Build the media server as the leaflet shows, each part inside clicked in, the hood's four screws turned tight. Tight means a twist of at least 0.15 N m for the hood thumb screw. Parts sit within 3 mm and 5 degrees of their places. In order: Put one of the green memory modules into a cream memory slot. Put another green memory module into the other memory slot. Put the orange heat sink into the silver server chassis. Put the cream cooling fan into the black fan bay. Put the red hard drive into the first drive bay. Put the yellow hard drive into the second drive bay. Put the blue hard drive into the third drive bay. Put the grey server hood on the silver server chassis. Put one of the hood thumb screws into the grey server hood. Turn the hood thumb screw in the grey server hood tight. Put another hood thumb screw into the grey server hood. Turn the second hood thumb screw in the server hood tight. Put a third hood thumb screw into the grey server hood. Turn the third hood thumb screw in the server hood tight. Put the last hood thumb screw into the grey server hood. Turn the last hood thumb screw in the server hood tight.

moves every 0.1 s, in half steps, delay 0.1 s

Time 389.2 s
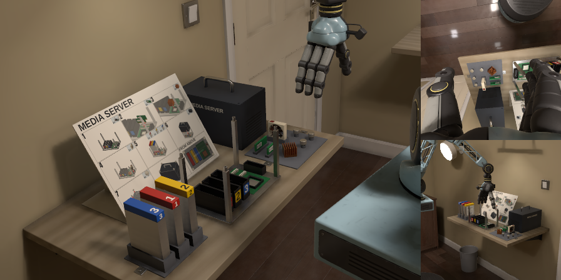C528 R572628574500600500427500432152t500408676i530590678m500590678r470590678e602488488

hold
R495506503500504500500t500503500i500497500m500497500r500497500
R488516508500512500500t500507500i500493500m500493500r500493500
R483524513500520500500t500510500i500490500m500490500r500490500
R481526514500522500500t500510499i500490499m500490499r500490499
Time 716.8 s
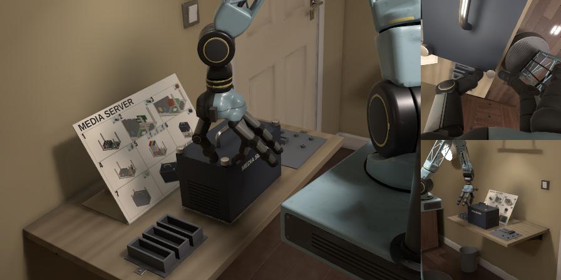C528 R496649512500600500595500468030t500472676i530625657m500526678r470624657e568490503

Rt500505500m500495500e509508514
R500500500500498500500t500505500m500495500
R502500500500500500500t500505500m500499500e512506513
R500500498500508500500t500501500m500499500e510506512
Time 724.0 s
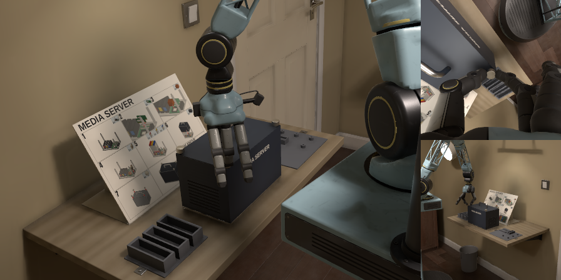C528 R496650512500600500507500400015t500480675i530609669m500518677r470608669e560486495

R500504500500600500500i500492505r500492505
R500504500498600500500i500492504r500493504
R500504500500600498500
R500504500500598498500
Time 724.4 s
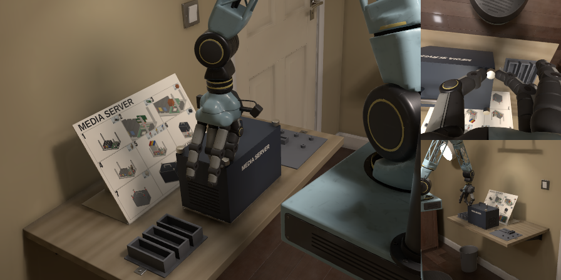C528 R496650512500600500436500423015t500480675i530599674m500518677r470600675e555484488

R500504500500596500500i500496501r500498501
R500504500500596500500
R500504500500596498500
R500504500500596498500
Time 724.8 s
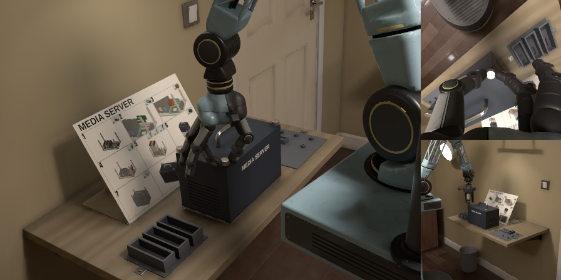C528 R496650512500600500401500486015t500480675i530594676m500518677r470598675e550483482

R500504500500596500500
R502504500500596500500
R502504500500596498500
R502504500500570498500
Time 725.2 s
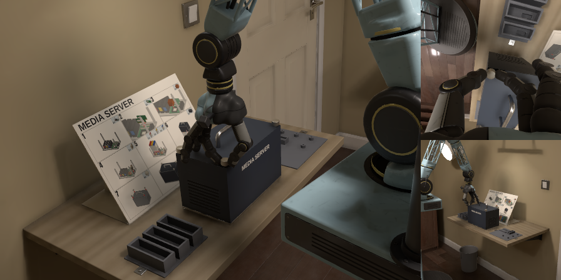C528 R496650512499600500412499548015t500480675i530594676m500518677r470598676e546482477

R502504500500530500500
hold
hold
R502500500t500510497m500484494
R502496500498496500500t500503499m500495499
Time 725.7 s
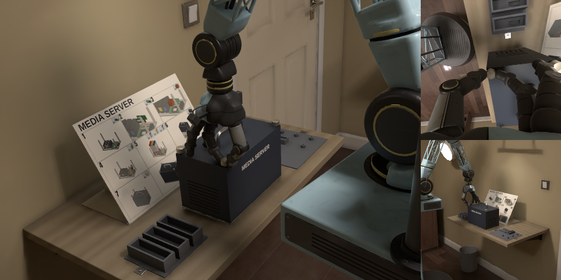C528 R496650512500600500432499574015t500480675i530594676m500518677r470598676e544482475

R502496500498492500500t500499500m500501500
R502496500500482500500
R502496500500450500500m500500499
R500498500500420500500t500499499m500500499
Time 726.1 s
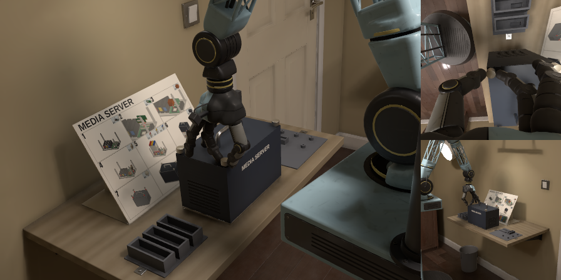C528 R496649512500600500428500569019t500478676i530594676m500521678r470598676e545482475

R500500502500406500500t500496500i500502499m500503500r500502499
R500500500500404500500t500493500i500512494m500506500r500511494
R500500500500404500500i500517491r500516490
R500500500500404500500i500521488r500516490
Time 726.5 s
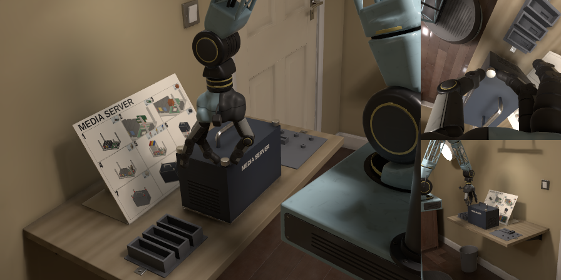C528 R496649512500600500400500510025t500475675i530597675m500523678r470600674e548482479

R500500500500404500500i500515491m500501500r500514490
R500500500500406502500i500512491r500512491
R500500500500406502500i500508493r500508493
R500500500500404500500r500505495
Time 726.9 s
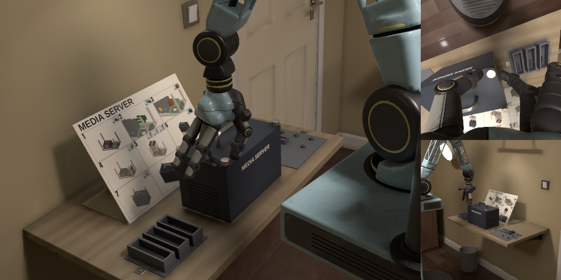C528 R496649512500600500419500441032t500471675i530620662m500527678r470619662e552483483

R500500500500404500500r500503497
R500500500500404500500r500505496
R500500500500402500500r500505496
R498500500500400502500
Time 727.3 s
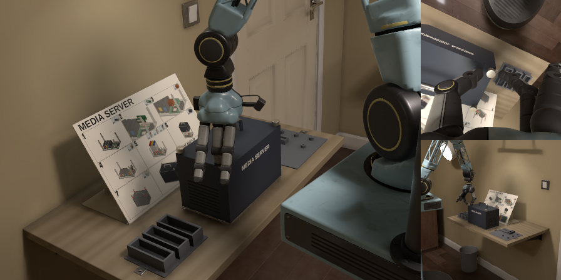C528 R496649512500600500480500402032t500471675i530619662m500527678r470621660e557484489

R500500500500400502500
R502500500500400500500
R500500500500400500500
R498500500500402500500
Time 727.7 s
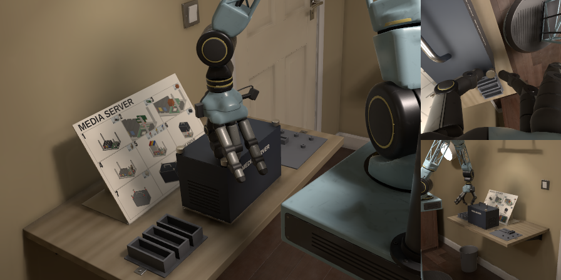C528 R496649512500600500545500411032t500471675i530619662m500527678r470624658e563487497

R500500500500402500500
R500500500500426502500
R500500500500468502500
hold
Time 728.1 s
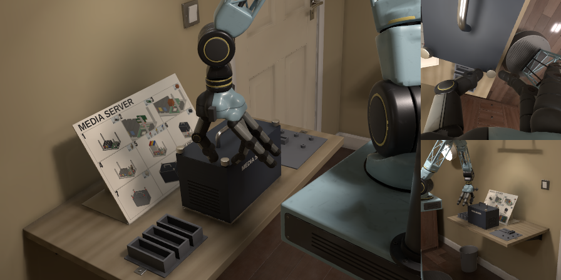C528 R496649512500600500595500469032t500471675i530619662m500527678r470623658e569491505

hold
Rt500499500i500505495
R502502500500500500500t500503500m500497500e506508511
R500504500500498500500m500496500e510512519
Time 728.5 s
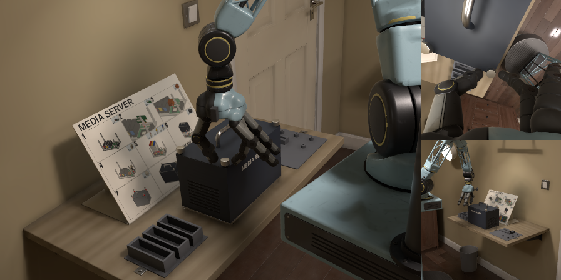C528 R496649512500600500596500471032t500471675i530620662m500527678r470623658e570491505

Rt500504500m500496500e508512518
R500500500500502500500t500504500m500496500
R500500500500502500500m500496500e506506510
R500500500500498500500t500504500m500496500
